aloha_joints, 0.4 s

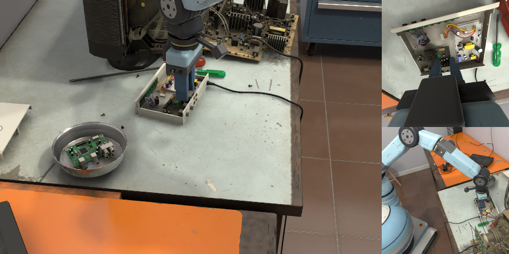R joints 70 54 -13 75 13 53 -27, 333 -781 797, 0 0 -100, -86 -51 0, 24. Camera 985 89 1547, -48 -62 -62, -79 61 0
[1.226, 0.947, -0.224, 1.302, 0.230, 0.920, -0.467, 0.26]

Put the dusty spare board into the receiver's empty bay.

[1.225, 0.943, -0.223, 1.309, 0.225, 0.915, -0.477, 0.00]
